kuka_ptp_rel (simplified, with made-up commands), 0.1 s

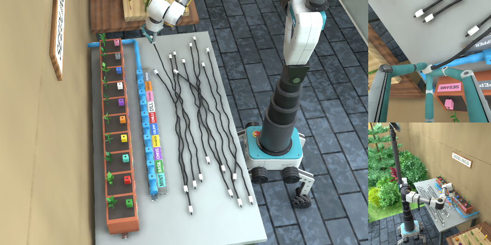R joints 85 34 -91 99 64 -103 21, 654 -228 941, 17 -39 -90, 76 64 -13, 10, tips 0 -12 198, -6 8 193, -11 5 198. Torso joints 360. Base. Camera 507 1366 2294, 0 -62 -78, -100 1 0

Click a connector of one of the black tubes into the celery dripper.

PTP_REL {A1 0.39, A2 1.24, A3 1.98, A4 0.74, A5 1.45, A6 1.42, A7 2.92}
GRIP(43.5)
